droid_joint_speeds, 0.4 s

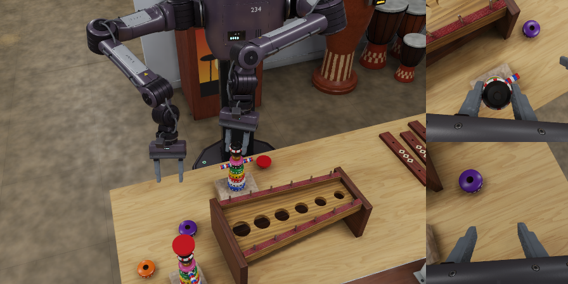R joints 102 62 -115 104 -55 -19 -45, 568 -315 105, 47 -6 -88, -12 -99 0, 60. L joints 108 0 -104 76 -67 3 -35, 569 -101 207, 35 -15 -93, -39 -92 0, 40. Torso joints 714. Base. Camera 1420 -218 1085, -71 4 -70, 10 99 -5

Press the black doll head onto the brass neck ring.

[0.00, -0.01, 0.00, -0.02, 0.01, 0.01, -0.01, 0.45, -0.04, -0.02, -0.03, -0.03, 0.03, -0.02, -0.01, 0.75, -0.001, 0.000, 0.000, 0.000]
